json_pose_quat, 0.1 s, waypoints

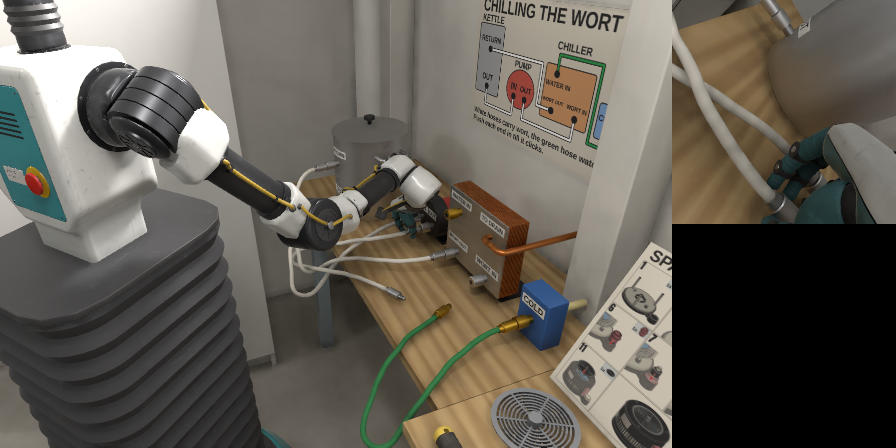R 602 -320 57, 26 -13 -96, 60 80 5, 20, tips 16 27 124, 25 63 126, 6 63 125, -10 43 56, -22 41 51. Base. Camera -411 -723 726, 73 45 -51, 50 -87 -5
{"arm": {"position": [0.602, -0.320, 0.057], "rotation": [0.145, 0.314, 0.938, -0.020], "gripper": 0.020, "thumb": [0.016, 0.027, 0.124], "index": [0.025, 0.063, 0.126], "middle": [0.006, 0.063, 0.125], "ring": [-0.010, 0.043, 0.056], "little": [-0.022, 0.041, 0.051]}, "base": [0.000, 0.000, 0.000]}

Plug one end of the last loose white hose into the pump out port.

{"arm": {"position": [0.589, -0.310, 0.055], "rotation": [0.169, 0.283, 0.944, -0.023], "gripper": 0.030, "thumb": [0.016, 0.024, 0.124], "index": [0.025, 0.069, 0.125], "middle": [0.006, 0.068, 0.125], "ring": [-0.010, 0.041, 0.060], "little": [-0.021, 0.039, 0.055]}}
